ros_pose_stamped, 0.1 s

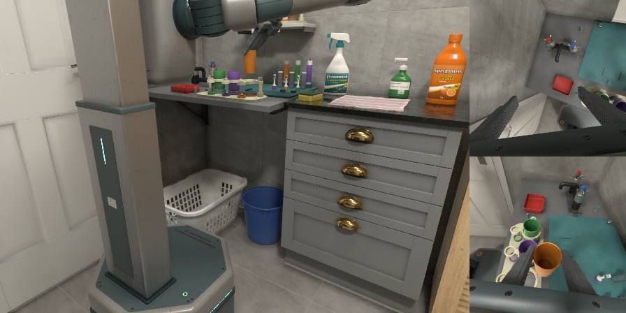R 526 -76 1068, 8 68 -73, 99 -11 0, 55. L 497 262 1335, 7 31 -95, 42 -87 -25, 128. Base. Camera -654 -836 1093, 76 55 -35, 58 -81 -1
right_pose: {position: {x: 0.5259, y: -0.0758, z: 1.0683}, orientation: {x: -0.693, y: -0.622, z: -0.273, w: 0.242}}
right_gripper: {position: 0.0553}
left_pose: {position: {x: 0.4971, y: 0.2618, z: 1.3349}, orientation: {x: -0.965, y: -0.208, z: -0.070, w: 0.146}}
left_gripper: {position: 0.1280}
base: {forward: 0.0000, left: 0.0000, turn_left: 0.000}

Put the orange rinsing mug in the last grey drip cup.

right_pose: {position: {x: 0.4826, y: -0.1059, z: 1.0653}, orientation: {x: -0.666, y: -0.646, z: -0.267, w: 0.261}}
right_gripper: {position: 0.0539}
left_pose: {position: {x: 0.4971, y: 0.2620, z: 1.3347}, orientation: {x: -0.965, y: -0.208, z: -0.070, w: 0.146}}
